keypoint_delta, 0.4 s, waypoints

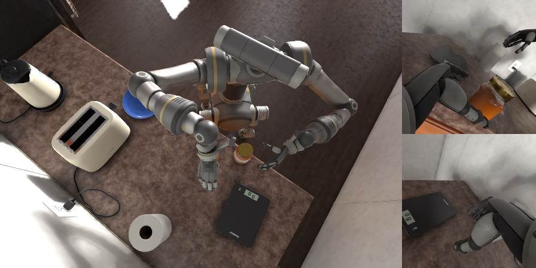R 52 793 119, 18 98 -6, -10 -4 -99, 59, tips 13 4 105, 18 75 105, 3 76 105, -11 75 102, -23 76 91. L 263 942 237, -96 20 18, 18 -1 98, 81, tips 13 11 103, 18 -89 104, 3 -90 105, -11 -90 102, -23 -85 87. Camera 1011, 0 94 33, 100 0 0

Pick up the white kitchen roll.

R406481432518501471491494486t500500500i500500500m500499500r500500500l500500500 L506494501500503498502503498t500501500i500499500m500500500r500500500l499497499
